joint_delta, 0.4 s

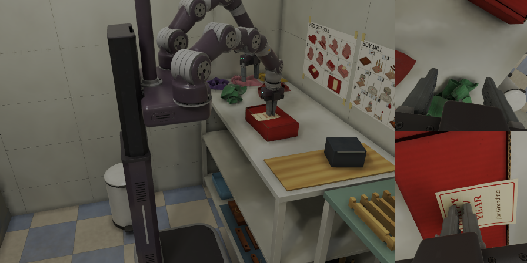R joints -36 65 27 40 0 48 121, 488 118 81, 0 0 -100, -100 -8 0, 10. L joints 25 44 19 80 6 38 -100, 477 372 169, 2 -6 -100, -94 -34 1, 72. Torso joints 830. Base. Camera -143 -1238 768, 18 87 -47, 97 -22 -3

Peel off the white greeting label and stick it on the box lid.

R499477507515499501501535 L500499500501500500500500 B500500500
